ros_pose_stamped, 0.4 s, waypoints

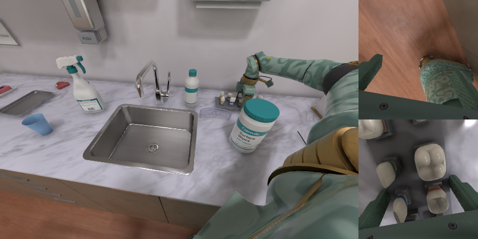R 423 -648 22, 0 0 -100, -69 72 0, 95. L 406 335 6, 0 0 -100, 0 -100 0, 110. Base. Head -38 45. Camera 183 -51 456, 56 -43 -71, -61 -79 0
right_pose: {position: {x: 0.4231, y: -0.6479, z: 0.0224}, orientation: {x: -0.373, y: 0.928, z: -0.002, w: 0.001}}
right_gripper: {position: 0.0947}
left_pose: {position: {x: 0.4065, y: 0.3355, z: 0.0064}, orientation: {x: -1.000, y: -0.001, z: 0.000, w: 0.000}}
left_gripper: {position: 0.1100}
base: {forward: 0.0000, left: 0.0000, turn_left: 0.000}
head: {pan: -0.662, tilt: 0.787}

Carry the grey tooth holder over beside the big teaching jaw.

right_pose: {position: {x: 0.4233, y: -0.6480, z: 0.0281}, orientation: {x: -0.372, y: 0.928, z: -0.002, w: 0.001}}
right_gripper: {position: 0.0887}
left_pose: {position: {x: 0.4062, y: 0.3358, z: 0.0061}, orientation: {x: -1.000, y: -0.001, z: 0.000, w: 0.000}}
base: {forward: 0.0000, left: -0.0001, turn_left: 0.000}
head: {pan: -0.660, tilt: 0.788}
